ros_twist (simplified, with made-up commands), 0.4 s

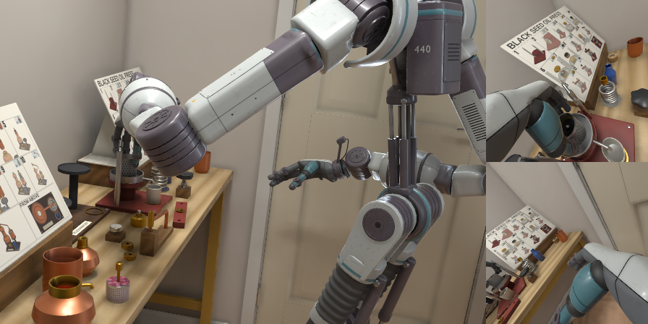R 390 -166 68, 37 83 -42, 87 -46 -16, 119, tips 21 -14 152, 30 130 154, 6 130 154. L 678 237 135, 0 0 -100, -97 26 0, 65, tips 22 -15 153, 34 -100 155, 9 -100 155. Base. Camera -663 1419 634, 59 -76 -26, -77 -63 11

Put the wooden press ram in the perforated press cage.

right_twist: {linear: {x: 0.000, y: 0.000, z: 0.000}, angular: {x: 0.00, y: 0.00, z: 0.00}}
right_gripper: {position: 0.119}
right_thumb: {thumb_x: 0.000, thumb_y: 0.000, thumb_z: 0.000}
right_index: {index_x: 0.000, index_y: 0.000, index_z: 0.000}
right_middle: {middle_x: 0.000, middle_y: 0.000, middle_z: 0.000}
left_twist: {linear: {x: 0.004, y: -0.010, z: 0.126}, angular: {x: -0.01, y: -0.08, z: -0.06}}
left_gripper: {position: 0.055}
left_thumb: {thumb_x: 0.000, thumb_y: -0.011, thumb_z: -0.001}
left_index: {index_x: -0.001, index_y: 0.006, index_z: -0.001}
left_middle: {middle_x: 0.000, middle_y: 0.006, middle_z: -0.001}
cmd_vel: {linear: {x: 0.000, y: 0.000}, angular: {z: 0.000}}
